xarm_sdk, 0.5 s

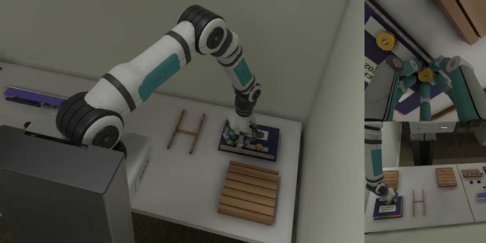R 562 -308 56, 0 0 -100, 12 99 0, 32, tips 0 -24 147, 23 -7 147, 14 20 147, -14 19 147, -23 -8 147. Base. Camera -487 -351 1135, 70 18 -69, 27 -96 2
arm.set_servo_cartesian([561.9, -307.6, 56.0, -180.0, 0.1, 173.2])
arm.set_gripper_position(171)
arm.move_thumb(0.0, -23.5, 146.8)
arm.move_index(23.2, -7.5, 146.6)
arm.move_middle(14.4, 19.5, 147.0)
arm.move_ring(-14.1, 19.4, 146.8)
arm.move_little(-23.1, -8.0, 146.8)
base.move(0.0, 0.0, 0.0)

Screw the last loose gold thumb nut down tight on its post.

arm.set_servo_cartesian([562.1, -307.5, 54.3, -180.1, 0.2, 223.7])
arm.set_gripper_position(46)
arm.move_thumb(0.0, -16.2, 146.8)
arm.move_index(17.2, -5.2, 146.7)
arm.move_middle(9.5, 13.6, 147.1)
arm.move_ring(-10.3, 13.3, 147.0)
arm.move_little(-16.2, -5.3, 147.0)
base.move(0.0, -0.1, 0.0)
